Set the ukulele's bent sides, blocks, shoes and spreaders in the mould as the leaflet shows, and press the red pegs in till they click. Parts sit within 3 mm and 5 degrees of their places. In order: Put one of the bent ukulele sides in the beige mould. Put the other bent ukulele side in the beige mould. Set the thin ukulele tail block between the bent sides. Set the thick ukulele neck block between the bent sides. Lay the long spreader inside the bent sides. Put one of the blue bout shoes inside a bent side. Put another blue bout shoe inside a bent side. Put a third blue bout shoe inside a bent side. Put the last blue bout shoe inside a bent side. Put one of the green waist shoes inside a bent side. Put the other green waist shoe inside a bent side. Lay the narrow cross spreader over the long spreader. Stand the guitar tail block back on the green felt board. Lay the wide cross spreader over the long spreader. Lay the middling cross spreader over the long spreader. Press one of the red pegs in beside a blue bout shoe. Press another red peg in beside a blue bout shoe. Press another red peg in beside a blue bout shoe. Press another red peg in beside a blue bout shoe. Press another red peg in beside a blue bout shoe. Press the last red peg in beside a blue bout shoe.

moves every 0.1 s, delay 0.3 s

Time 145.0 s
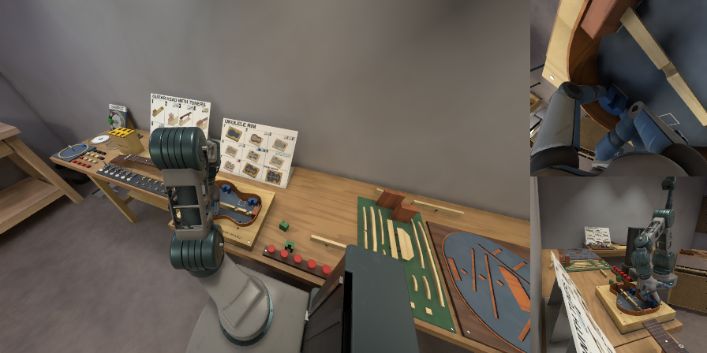C543 R437661361486592463594500465038t500459658i476500599m500515658r374500636e454555332 E431543

R498500499t500500501m500499500
R497500499t500507502m500497500
Rt500507501
hold
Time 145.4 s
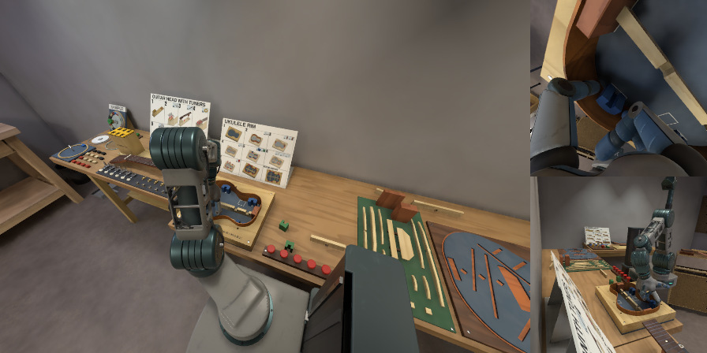C543 R437662361486592463594500465056t500446657i476500599m500521658r374500636e454555332 E431543

Rt500503501
hold
Rt500501500
hold
hold
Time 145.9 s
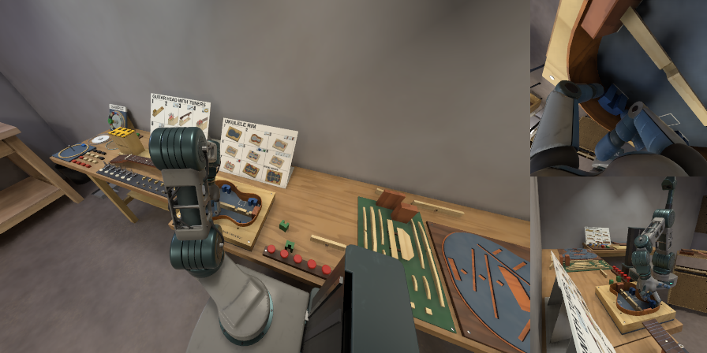C543 R436662361486592463594500465045t500454659i476500599m500518658r374500636e454555332 E431543

Rt500498499m500501500
hold
Rt500498499m500501499
hold
hold
Rt500498500m500501500
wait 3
R500497501
R501495502
R501492503t500501500
R502489503t500501500
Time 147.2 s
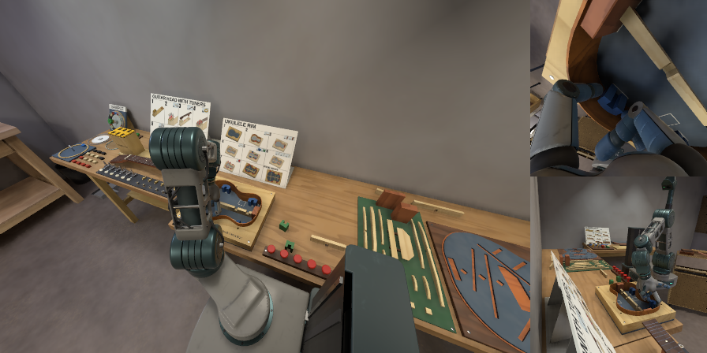C543 R436662361486592463594500465049t500452657i476500599m500520657r374500636e454555332 E431543

R502485504
R502483505
R503480507
R505478507500498500500
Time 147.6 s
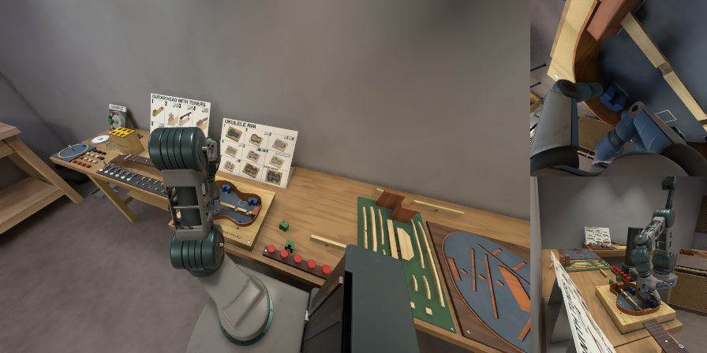C543 R437658362486592463594500465048t500452657i476500599m500520657r374500636e454555331 E431543

R512478500501492500500
R521480492501483500500
R530486487502472501500
R536494485503464502500
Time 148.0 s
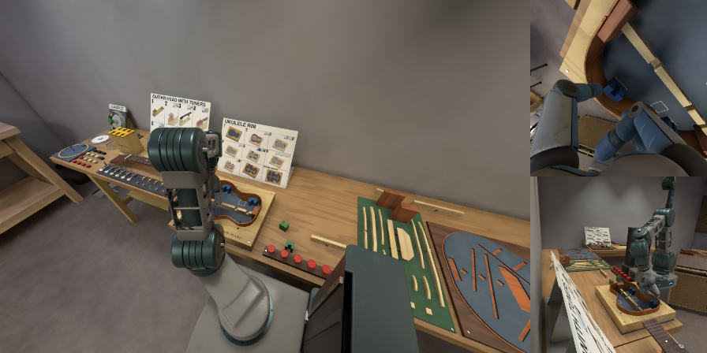C543 R438650365486592463594500466048t500452657i476500599m500520657r374500636e455554329 E431543

R537498484504461502500
R535499483504460502500
R533500484503459502500
R532501486503459502500
